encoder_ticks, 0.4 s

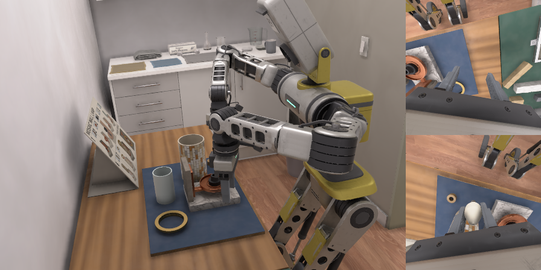R joints 115 54 -117 134 -84 76 -135, 316 -187 931, 0 0 -100, -51 86 0, 33. L joints 117 57 -108 119 -75 87 -143, 375 223 994, 0 0 -100, 38 92 0, 62. Torso joints 383. Base. Camera 531 1052 1551, -11 -90 -42, -99 15 -8
3352,2662,721,3568,1091,2911,509,33,3377,2695,816,3402,1190,3039,419,62,383,0,0,2048

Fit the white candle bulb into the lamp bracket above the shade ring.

3313,2426,819,3454,1156,2909,431,31,3376,2696,815,3403,1189,3038,419,62,384,0,0,2048
